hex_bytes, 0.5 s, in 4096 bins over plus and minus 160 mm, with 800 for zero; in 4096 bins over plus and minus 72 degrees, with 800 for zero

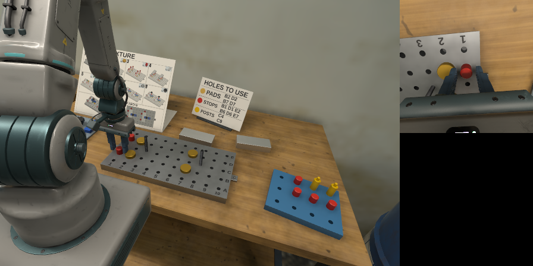R -231 503 583, 0 100 1, -96 -1 26, 36. Base. Camera 552, 5 58 81, 100 -9 0

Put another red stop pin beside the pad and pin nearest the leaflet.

7F77026B88038007F9AD0800800800
